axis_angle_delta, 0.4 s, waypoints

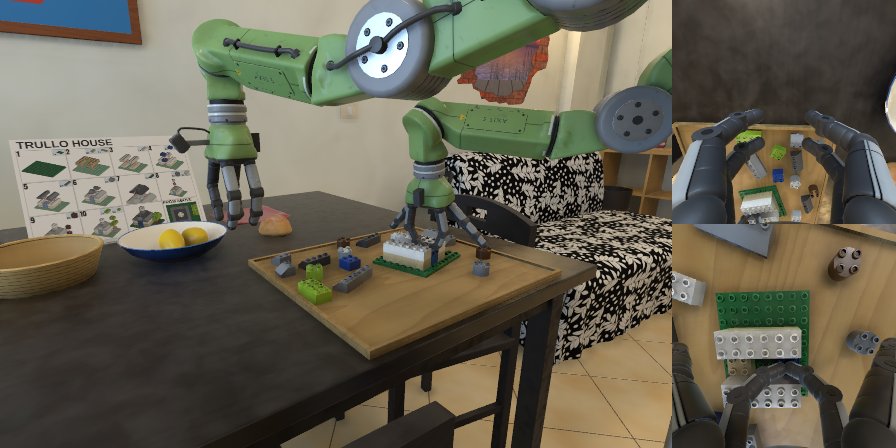R 397 -57 52, 6 -18 -98, -96 -27 -2, 126, tips 18 -103 129, 18 104 128, -18 7 146, -18 -5 144. L 480 331 151, 0 0 -100, 100 1 0, 45, tips 18 30 147, 18 -30 147, -18 -31 146, -18 30 147. Base. Camera -137 541 303, 80 -54 -26, -56 -83 -1

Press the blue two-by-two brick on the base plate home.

right position: -0.6 -0.1 -1.4; rotation: -0.83 0.56 -0.07 0.9; thumb: 0.0 0.1 0.1; index: 0.0 -0.1 0.0; middle: 0.0 0.4 0.3; ring: 0.0 -0.5 0.4
left position: 0.0 0.1 0.0; rotation: -0.46 0.89 -0.02 0.1; gripper: 4.5; thumb: 0.0 0.0 0.0; index: 0.0 0.0 0.0; middle: 0.0 -0.1 0.0; ring: 0.0 0.0 -0.1
base: 0.0 0.0 0.0
